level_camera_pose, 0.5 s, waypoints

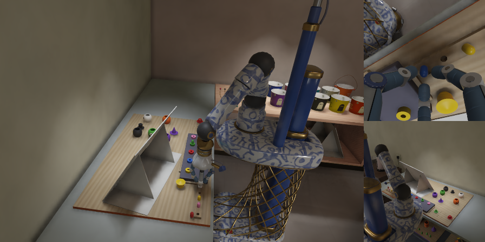R 121 732 833, 0 100 0, -92 0 -39, 24, tips 0 -20 147, 17 10 147, -17 10 147. Base. Camera 787, 3 47 88, 100 -6 0
R530683458500600500408500461024t500500500i500500500m500500500 B500500500

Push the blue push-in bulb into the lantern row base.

R531687458500600500408500461023
